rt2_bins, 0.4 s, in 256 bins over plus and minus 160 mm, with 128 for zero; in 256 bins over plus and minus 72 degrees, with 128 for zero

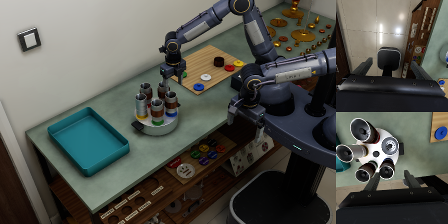R 357 -495 1020, 0 0 -100, -100 6 0, 69. L 445 -32 1129, 0 0 -100, 0 -100 0, 110. Base. Camera 1230 483 2011, -49 -57 -66, -75 66 -2

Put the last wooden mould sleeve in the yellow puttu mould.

0 60 104 118 128 128 128 95 128 128 128 128 128 128 0 128 128 128
